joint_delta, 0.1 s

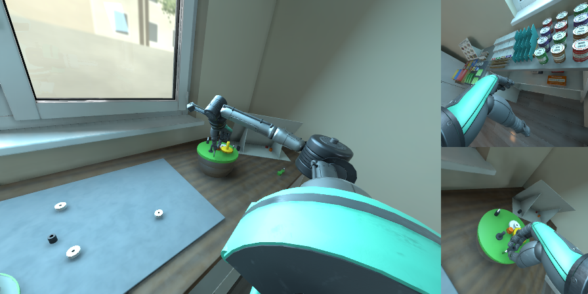R joints 79 94 -61 97 53 -90 81, 440 -635 172, 1 -5 -100, 18 -98 5, 5, tips 14 36 124, 24 56 125, 6 56 125, -10 43 56, -22 42 51. L joints 13 54 38 135 49 -115 37, 389 428 212, 0 0 -100, -86 -51 0, 96, tips 15 12 123, 21 -106 124, 4 -106 125, -13 -107 122, -28 -104 102. Torso joints 182. Base. Head -59 20. Camera 141 -80 477, 40 -81 -44, -84 -51 17

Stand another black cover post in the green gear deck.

R499502499500502504501495t500513495i498492497m500495498r500500500l501499500 L500500500500500500500500 B500500500 E501500
